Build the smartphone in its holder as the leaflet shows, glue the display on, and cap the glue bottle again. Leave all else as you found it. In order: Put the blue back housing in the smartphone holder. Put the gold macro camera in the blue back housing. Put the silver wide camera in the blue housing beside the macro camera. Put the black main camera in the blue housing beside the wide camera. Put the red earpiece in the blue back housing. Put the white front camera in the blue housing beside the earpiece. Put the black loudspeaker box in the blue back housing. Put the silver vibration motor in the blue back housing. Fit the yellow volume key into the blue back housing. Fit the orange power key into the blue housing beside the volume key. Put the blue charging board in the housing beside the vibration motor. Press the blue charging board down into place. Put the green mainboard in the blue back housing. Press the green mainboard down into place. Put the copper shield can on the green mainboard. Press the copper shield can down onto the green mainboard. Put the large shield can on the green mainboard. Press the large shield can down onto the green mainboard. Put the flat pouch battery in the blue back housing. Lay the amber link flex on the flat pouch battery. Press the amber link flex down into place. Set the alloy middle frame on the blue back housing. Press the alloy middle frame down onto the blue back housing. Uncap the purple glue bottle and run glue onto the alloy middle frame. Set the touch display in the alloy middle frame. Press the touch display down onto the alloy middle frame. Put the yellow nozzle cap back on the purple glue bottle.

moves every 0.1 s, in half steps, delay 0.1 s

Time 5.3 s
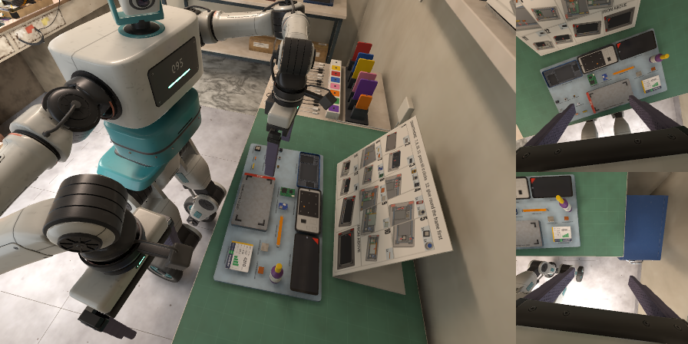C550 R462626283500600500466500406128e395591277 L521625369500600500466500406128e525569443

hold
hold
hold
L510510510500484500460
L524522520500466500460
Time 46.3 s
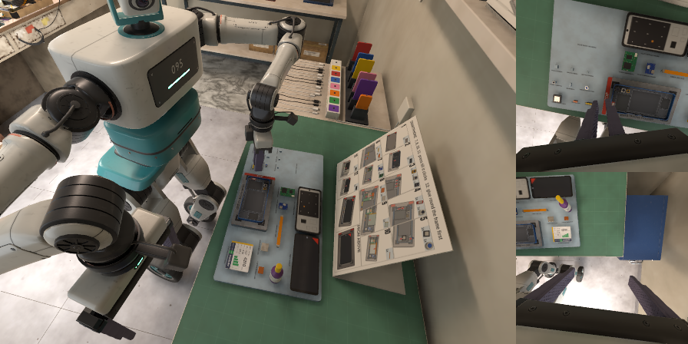C550 R462626282500600500466500406128e395591277 L510663393500600500523500403017e530585465

L526504570502418500500e493500574
L528504570502416502500e489500576
Re500498500 L528502568500416500500
L526504564500422500500
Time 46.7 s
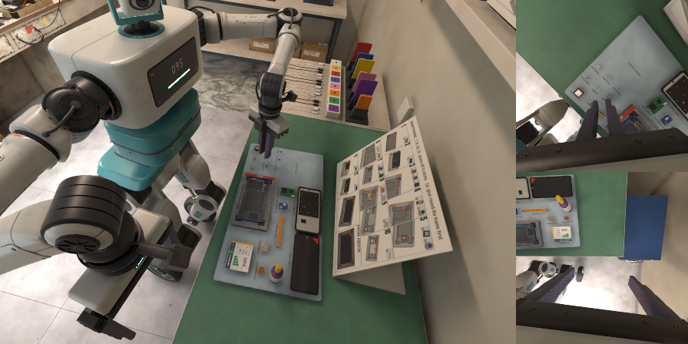C550 R462626282500600500466500406128e394590277 L517663410500600499581500442017e527585486

L520508552502436500500
L514514538502452500500
L508520522502474500500
L504518508500492500500
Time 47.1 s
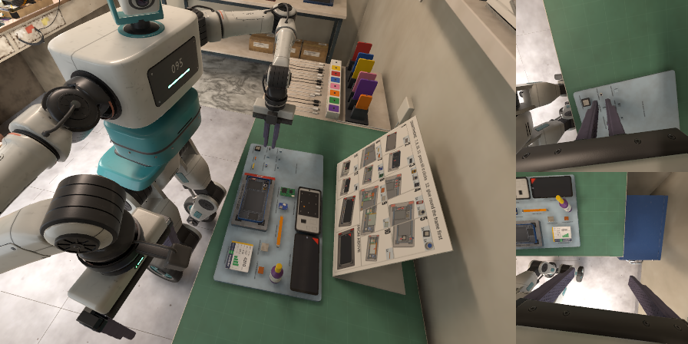C550 R462626283500600500466500406128e395591277 L521666421500600500598500482017e524587495

L502510502500498500500
L500504500
hold
hold
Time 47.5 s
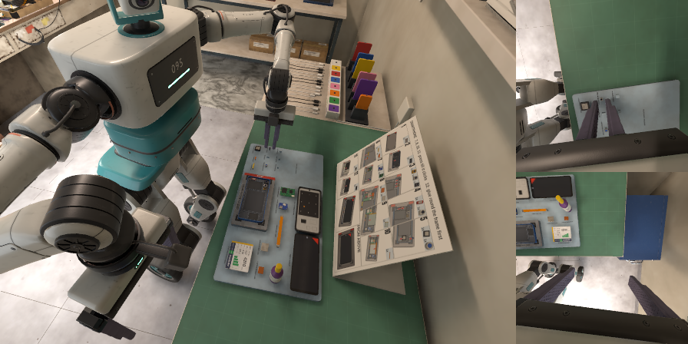C550 R462626283500600500466500406128e395591277 L521668421500600500599500484017e524587495

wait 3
L500510500
L500518500
L500518500
L500510500
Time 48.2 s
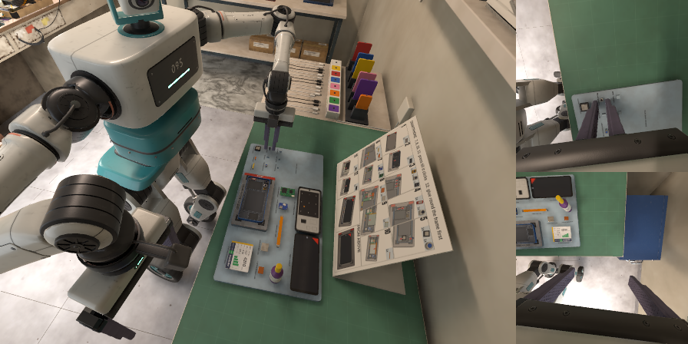C550 R462626283500600500466500406128e395591277 L521670421500600500599500484017e525589495

L500504500
L500502500
L500502500500500500497
hold
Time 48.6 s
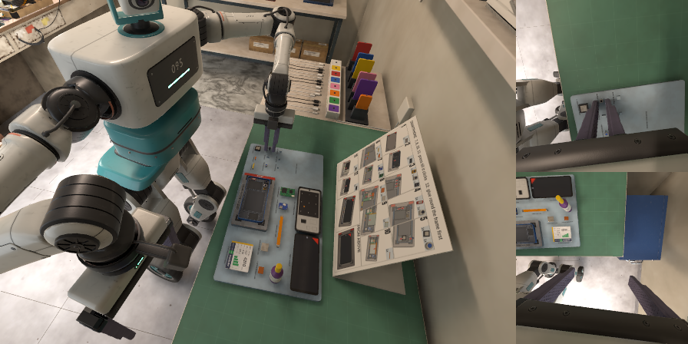C550 R462626283500600500466500406128e395591277 L521671421500600500599500484017e525589495

hold
L500500500500500500497
hold
L500498500500500500497
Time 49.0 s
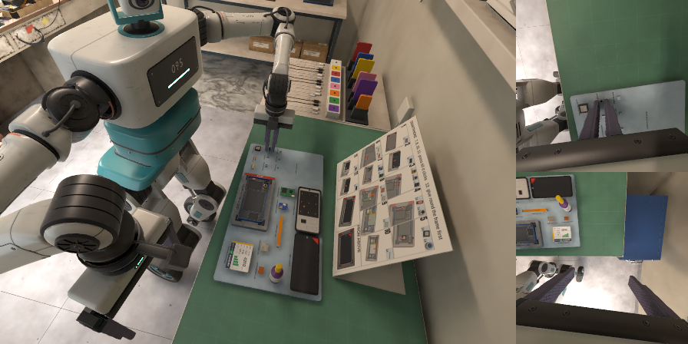C550 R462626283500600500466500406128e395591277 L521671421500600500599500484012e525589495

hold
L500500500500500500497
hold
hold
